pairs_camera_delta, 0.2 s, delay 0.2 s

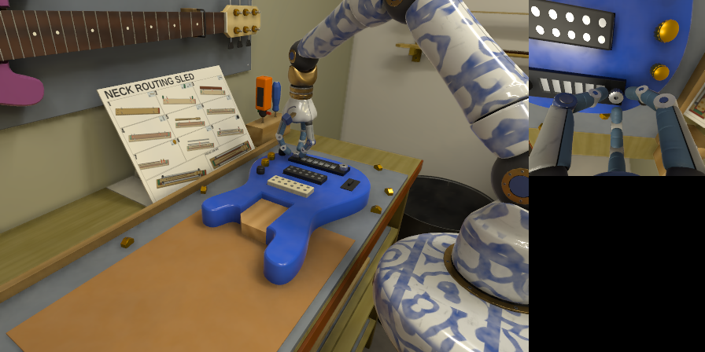R 90 -73 974, -3 88 47, -57 -40 72, 30, tips 0 -23 146, 20 11 147, -20 12 147. Base. Camera 459, 3 -89 -45

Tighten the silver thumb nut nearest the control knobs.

position x=+0 y=+0 z=-1 rotation rx=+1.1 ry=-45.1 rz=-23.6 grip=+1 thumb thumb_x=+0 thumb_y=+0 thumb_z=+0 index index_x=-1 index_y=+1 index_z=+0 middle middle_x=+1 middle_y=+0 middle_z=+0
